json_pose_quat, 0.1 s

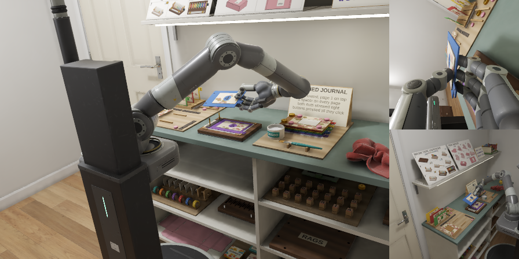R 559 -126 967, -2 96 -27, 37 -25 -90, 0, tips 0 -13 175, 30 11 178, 0 10 178, -30 9 177. Base. Camera -722 -909 1435, 71 60 -37, 61 -79 -11
{"arm": {"position": [0.559, -0.126, 0.967], "rotation": [0.594, -0.782, -0.156, -0.105], "gripper": 0.000, "thumb": [0.000, -0.013, 0.175], "index": [0.030, 0.011, 0.178], "middle": [0.000, 0.010, 0.178], "ring": [-0.030, 0.009, 0.177]}, "base": [0.000, 0.000, 0.000]}

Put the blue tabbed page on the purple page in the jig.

{"arm": {"position": [0.534, -0.152, 0.952], "rotation": [0.604, -0.790, -0.102, -0.034], "thumb": [0.000, 0.018, 0.157], "index": [0.030, -0.006, 0.170], "middle": [0.000, -0.007, 0.169], "ring": [-0.030, -0.006, 0.170]}}
